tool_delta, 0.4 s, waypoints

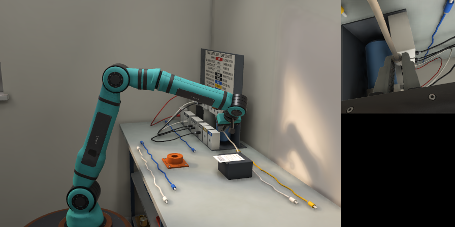R 258 494 1714, -19 70 69, -96 -1 -27, 13. Camera 623, 0 24 97, 100 0 0

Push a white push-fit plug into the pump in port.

R364586519531499530487
